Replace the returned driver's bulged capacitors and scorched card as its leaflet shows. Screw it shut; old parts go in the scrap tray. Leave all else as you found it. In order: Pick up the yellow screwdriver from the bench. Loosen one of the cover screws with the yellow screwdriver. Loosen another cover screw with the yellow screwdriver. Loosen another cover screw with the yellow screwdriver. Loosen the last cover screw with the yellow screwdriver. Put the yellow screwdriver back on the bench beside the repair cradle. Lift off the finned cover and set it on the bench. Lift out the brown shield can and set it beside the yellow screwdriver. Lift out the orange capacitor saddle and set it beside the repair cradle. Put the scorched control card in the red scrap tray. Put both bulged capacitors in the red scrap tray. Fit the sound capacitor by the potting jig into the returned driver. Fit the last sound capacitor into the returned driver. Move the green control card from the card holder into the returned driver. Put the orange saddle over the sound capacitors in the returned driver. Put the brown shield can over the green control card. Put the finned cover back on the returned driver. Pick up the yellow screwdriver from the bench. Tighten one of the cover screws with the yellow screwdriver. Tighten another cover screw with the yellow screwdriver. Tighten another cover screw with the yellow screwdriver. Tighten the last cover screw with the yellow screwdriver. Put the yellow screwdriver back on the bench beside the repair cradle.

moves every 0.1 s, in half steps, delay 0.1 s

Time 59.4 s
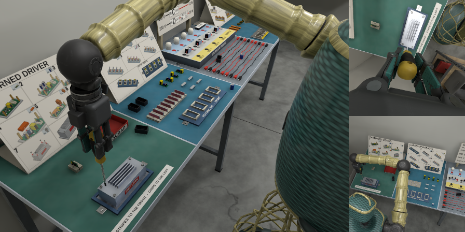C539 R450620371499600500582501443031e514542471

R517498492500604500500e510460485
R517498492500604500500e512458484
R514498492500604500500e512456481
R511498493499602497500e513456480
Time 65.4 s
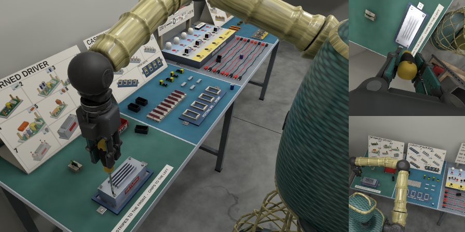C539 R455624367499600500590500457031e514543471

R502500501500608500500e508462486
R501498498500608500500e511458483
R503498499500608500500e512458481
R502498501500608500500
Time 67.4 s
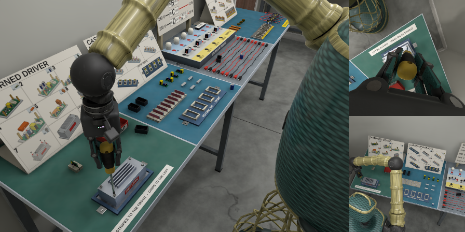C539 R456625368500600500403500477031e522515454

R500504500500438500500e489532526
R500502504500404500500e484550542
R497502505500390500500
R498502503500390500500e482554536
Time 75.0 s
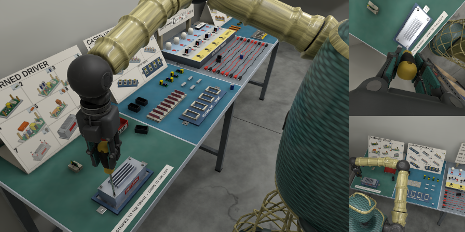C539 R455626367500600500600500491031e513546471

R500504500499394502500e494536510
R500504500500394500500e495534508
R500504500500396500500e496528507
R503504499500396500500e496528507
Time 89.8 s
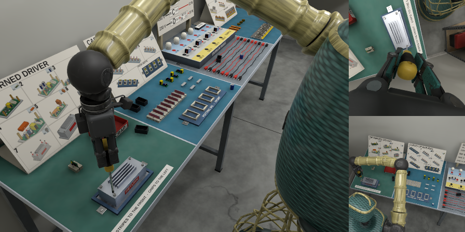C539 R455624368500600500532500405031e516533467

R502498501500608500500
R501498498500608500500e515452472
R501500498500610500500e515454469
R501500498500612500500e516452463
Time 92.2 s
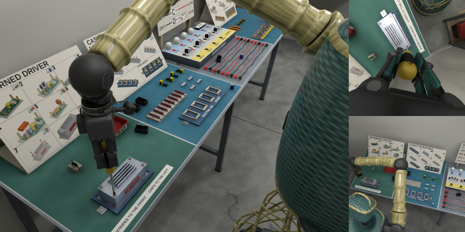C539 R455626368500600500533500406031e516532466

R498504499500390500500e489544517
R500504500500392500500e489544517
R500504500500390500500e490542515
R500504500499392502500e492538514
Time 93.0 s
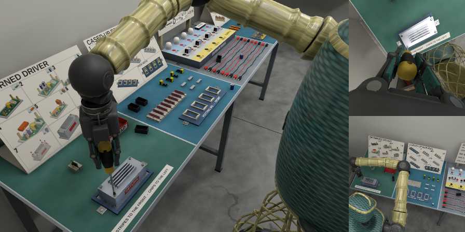C539 R455626367500600500594500535031e512549472

R500504500500396500500e494530506
R500504500500396500500e496528507
R502504501500396500500e497524508
R502504501500394500500e497524505
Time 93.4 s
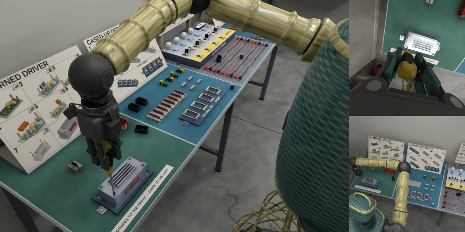C539 R455626367500600500543500590031e511555474

R502504501500394500500e497524505
R502504501502394501500e497526505
R502504501502418501500
R502504501503460499500
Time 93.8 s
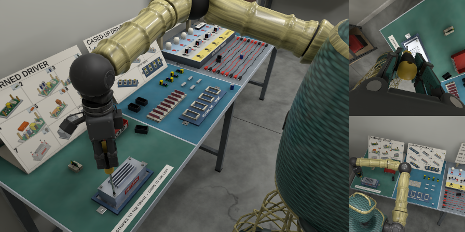C539 R455626367500600499469501595031e511560475

hold
hold
R500492500
R500480500500506500500e501492498
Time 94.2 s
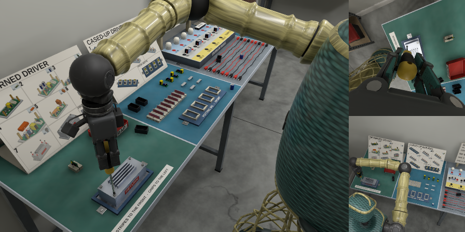C539 R456626367500600500460500591031e511560475

R498472499500542500500e502482497
R498474499502582501500e505470496
R499482502502602501500e507466497
R502492504500602500500e507472500
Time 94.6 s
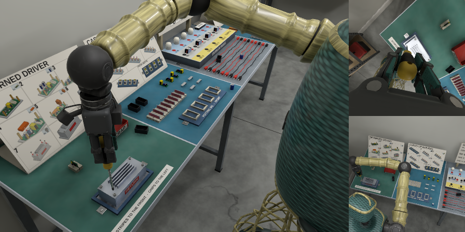C539 R455621367499600500499500600031e511556474

R505498510498602499500e510472506
R508498517498604499500e513470510
R511498521501604498500e515470514
R514498527501604498500e517470518
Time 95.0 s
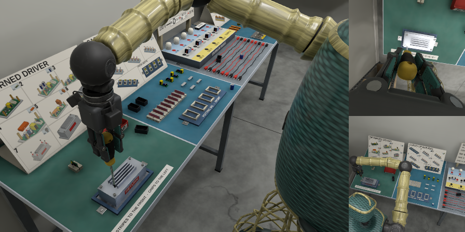C539 R456620370500600500569501572031e513550475

R516500531500604500500e523466524
R519498533498602499500e525464525
R522498537501602498500e526462526
R522498540501606498500e529458525
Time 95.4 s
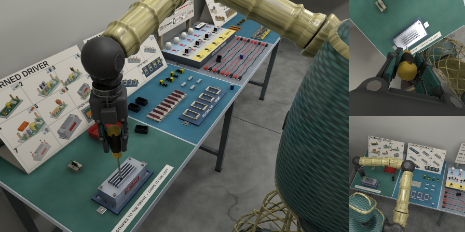C539 R460620377500600500600500504031e518543480

R524500541501608498500e532458525
R523498543500608500500e535456524
R524498541498608499500e536454522
R525498539499610497500e536450518
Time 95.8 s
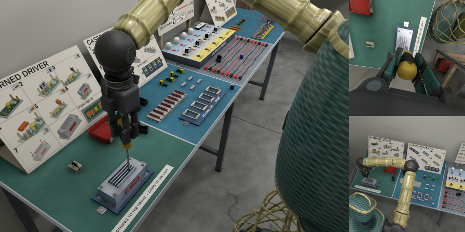C539 R465620386499600500573501432031e525534485

R524498536501610498500e535450512
R521498534501608498500e534450507
R520500529500608500500e532448498
R517498525500608500500e531446491
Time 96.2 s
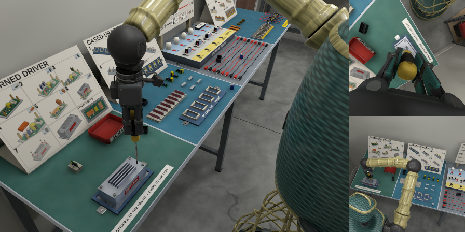C539 R470620394500600500500500400031e532523488

R514498518501610498500e528446482
R510498511499612497500e523444470
R507510504499612497500e516446458
R503524499500610500500e507454450
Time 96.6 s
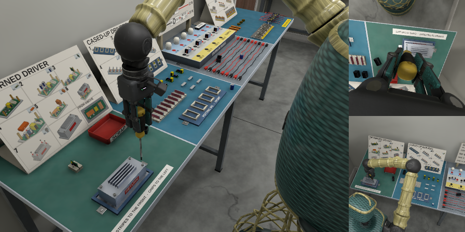C539 R473620397500600500426500432031e538511485

R501528498500588500500e500466455
R500514500500546500500e500482477
hold
hold
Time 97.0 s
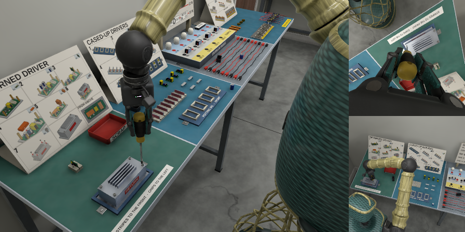C539 R473625397500600500403500477031e539504476

hold
R501502498
R504506498
R503510499
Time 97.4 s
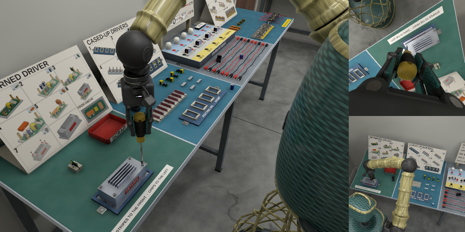C539 R473625397500600500403500477031e539504476

R500510500500492500500
R500506500500454500500e490528524
R499506502500410500500e486550545
R498506503500392500500e484560549
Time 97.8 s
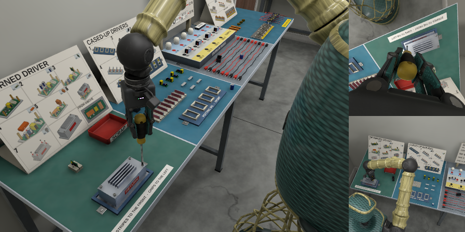C539 R473626397500600500411500455031e538506478

R497506501500390500500e484560544
R498506499502390501500e486556538
R498504499500390500500
R497504501500392500500e487552532
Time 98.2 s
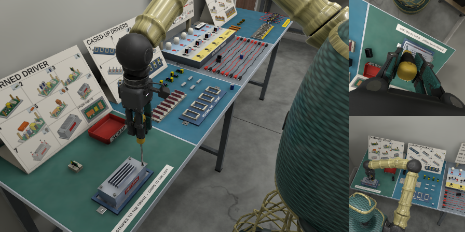C539 R473626397500600500471500404031e535518487

R497504501499390502500
R498504499499390502500e489550526
R499504497499390502500e490550524
R500504500500392500500e491548522
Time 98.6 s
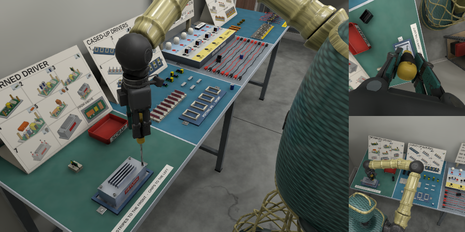C539 R472626397500600500550500413031e533528493

R500504500500392500500e492546521
R500504500500390500500
R501504498500392500500e492538514
R501504498500394500500e493538515
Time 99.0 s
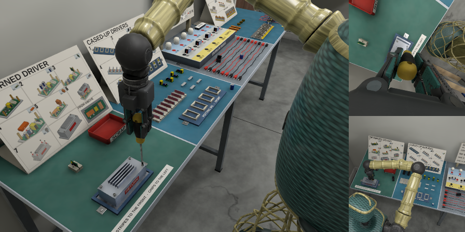C539 R472626397500600500597500476031e531537497

R501504498500396500500e493538512
R500504500500398500500e494538513
R501504498500394500500
R501504498498394499500e495534511
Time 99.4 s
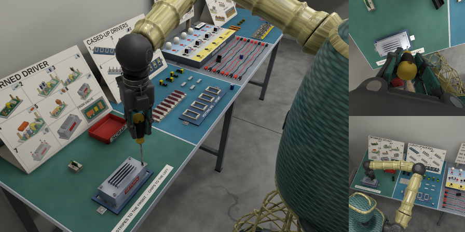C539 R472626396499600500586500550031e530544500

R503504499500394500500e495536511
R502504501500396500500e496534510
R502504501500396500500e496530507
R502504501500396500500e497528508
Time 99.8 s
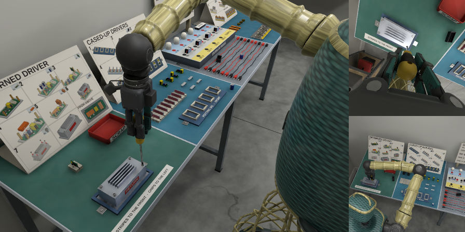C539 R473626396499600500526501597031e529551502

R502504501501396498500e495526504
R502500501503416499500
R502490501502456501500
R500486500502506501500e503492502
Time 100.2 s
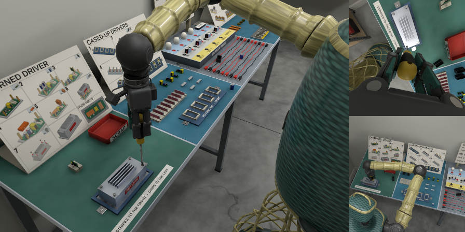C539 R473626396500600499461501592031e529555503

R500488500501558498500e502484497
R498496499501592498500e501478494
R498500499500602500500
R499500497500602500500e504472493
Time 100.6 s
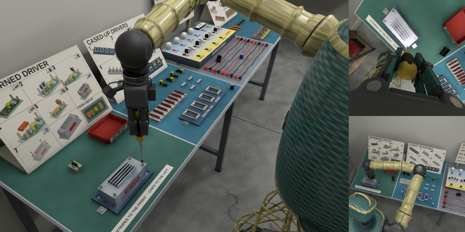C539 R473625397500600500507500600031e529552503

R501498498500604500500e503476492
R498498499500604500500e504474493
R498498499500604500500e504470490
R500498500500604500500
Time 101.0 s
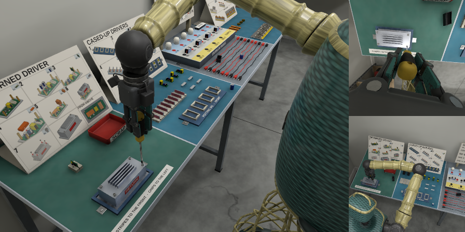C539 R472625396500600500574500567031e530546501

R500498500500604500500e506466490
R500498500500604500500
R499500502498602499500e506470490
R499498502498606499500e508468491
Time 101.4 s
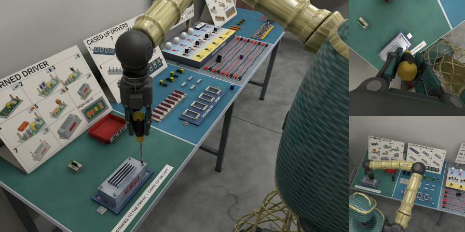C539 R472624397499600500600501496031e531539498

R500500500499608497500e505466484
R500498500501610498500e507458481
R501498498500608500500e508458479
R502498501500608500500e511454479
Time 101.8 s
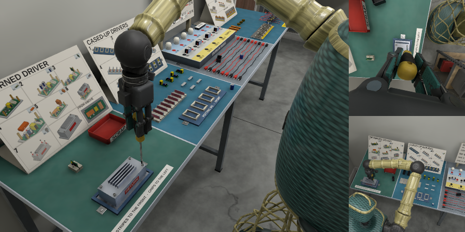C539 R472625397500600500566500425031e533531495

R502498501500608500500e510454476
R500498500501608498500
R501498498501608498500e510452469
R501498498500610500500
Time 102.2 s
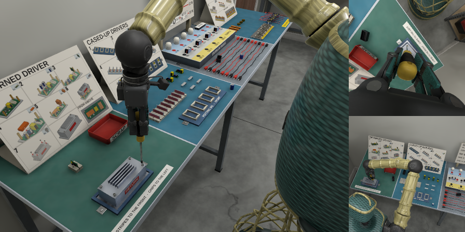C539 R472625397500600500492500400031e535521490

R503500499500612500500e513450464
R503500499498612499500
R501500498498614499500e513446452
R501498498500608500500e515446450
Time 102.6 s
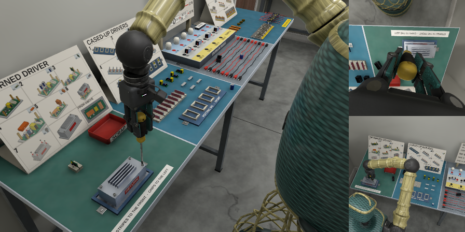C539 R473625397500600500421500438031e537510482

R501498498500572500500
R500500500500528500500
hold
hold
